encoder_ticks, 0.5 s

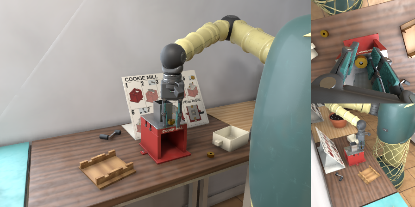R joints 114 44 73 136 102 77 -32, 489 -88 157, 0 0 -100, 87 50 1, 32. Torso joints 584. Base. Camera 116 598 469, 52 -80 -30, -84 -54 -1
3345,2549,2875,3598,3203,2929,1688,32,584,0,0,2048

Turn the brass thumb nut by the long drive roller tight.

3313,2575,2909,3612,3191,2958,1026,32,585,0,0,2048
